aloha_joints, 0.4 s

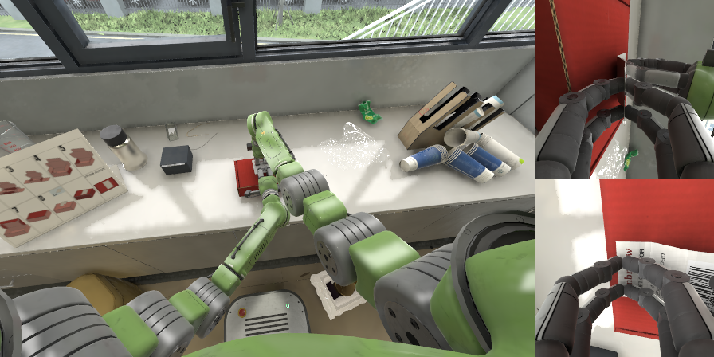R joints -15 41 15 33 150 92 -16, 691 -50 87, 21 1 -98, -98 -5 -21, 0, tips 18 -8 146, 18 4 145, -18 5 145, -18 -8 146. L joints -43 9 1 80 101 57 57, 604 -56 109, 94 5 -35, 35 2 94, 0, tips 19 5 145, 18 -5 145, -18 -5 145, -18 5 146. Torso joints 777. Base. Head -7 56. Camera 103 -9 812, 55 -7 -83, -13 -99 0
[-0.746, 0.149, 0.009, 1.401, 1.771, 0.997, 0.999, 0.00, 0.019, 0.005, 0.145, 0.018, -0.005, 0.145, -0.018, -0.005, 0.145, -0.018, 0.005, 0.146, -0.256, 0.716, 0.269, 0.576, 2.614, 1.613, -0.272, 0.00, 0.018, -0.008, 0.146, 0.018, 0.004, 0.145, -0.018, 0.005, 0.145, -0.018, -0.008, 0.146, 0.777, 0.000, 0.000, 0.000, -0.126, 0.979]

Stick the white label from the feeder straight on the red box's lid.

[-0.749, 0.146, 0.010, 1.406, 1.769, 1.001, 0.998, 0.00, 0.019, 0.008, 0.145, 0.018, -0.008, 0.145, -0.018, -0.008, 0.145, -0.018, 0.007, 0.146, -0.255, 0.726, 0.252, 0.564, 2.622, 1.596, -0.266, 0.00, 0.018, -0.005, 0.144, 0.018, 0.003, 0.145, -0.018, 0.002, 0.145, -0.018, -0.004, 0.145, 0.777, 0.000, 0.000, 0.000, -0.126, 0.979]
